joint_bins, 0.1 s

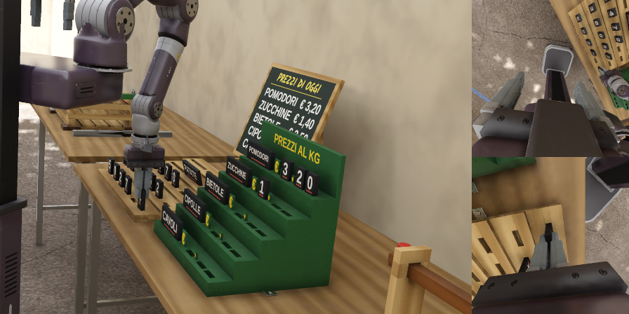R joints 8 48 52 108 0 -29 -53, 231 -213 61, 0 0 -100, -70 71 0, 9. L joints -9 -8 11 123 0 54 9, 318 147 454, 0 0 -100, 0 -100 0, 94. Torso joints 872. Base. Camera -1201 -1001 545, 91 34 -22, 37 -92 9

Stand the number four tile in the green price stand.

136 115 126 140 128 131 120 0 128 128 128 128 128 128 128 255 128 128 128 128
